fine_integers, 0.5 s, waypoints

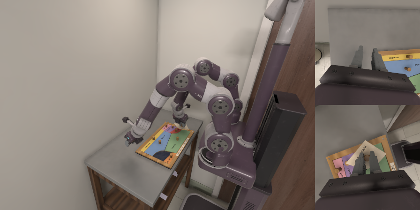R 336 -148 74, -7 -46 -88, -99 16 -1, 16. L 491 251 120, 53 -11 -84, -21 -98 0, 27. Base. Camera 24 760 691, 45 -78 -44, -86 -51 3
33576,-14818,7370,17709,-20909,4485,1629,49121,25146,12015,29397,-3093,8683,2706,0,0,0

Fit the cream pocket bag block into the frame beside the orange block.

33907,-3319,7327,24768,-14068,6039,91,49091,25121,12021,29391,-3097,8690,2706,1,-17,1
